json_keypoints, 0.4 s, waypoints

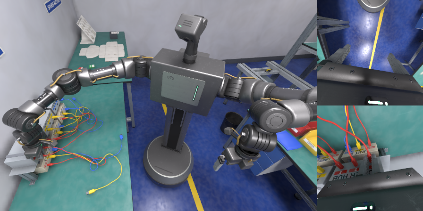R 619 -582 139, 12 -18 -98, 83 55 0, 10. L 400 293 312, 0 0 -100, -49 87 0, 110. Camera 735 77 883, -67 -22 -71, -35 93 5
{"right": {"points": [604.7, -560.1, 255.8, 606.7, -590.4, 138.8, 631.5, -573.9, 138.7]}, "left": {"points": [400.1, 292.7, 431.8, 368.8, 349.5, 311.8, 432.1, 236.0, 311.9]}}

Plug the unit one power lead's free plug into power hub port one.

{"right": {"points": [612.1, -570.4, 255.6, 619.5, -600.6, 139.2, 636.1, -589.5, 139.1]}, "left": {"points": [400.7, 292.3, 432.1, 369.5, 349.4, 312.1, 432.4, 235.6, 312.1]}}
